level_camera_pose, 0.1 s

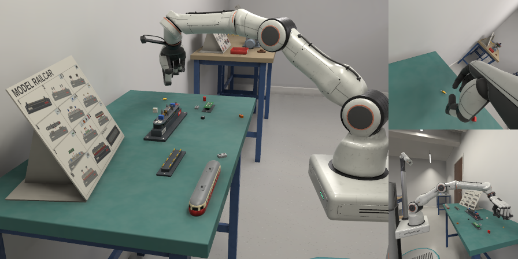R -111 416 1705, 0 100 -1, -11 1 99, 8, tips 24 45 154, 25 88 157, 9 62 105, -14 57 94, -30 56 84. Base. Camera 485, 0 34 94, 100 0 0
R472604676500600499489501599008t500500500i500500500m500500500r500500500l500500500 B500500500

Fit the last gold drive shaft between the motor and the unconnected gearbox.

R472609680500600501493499600008i499500500
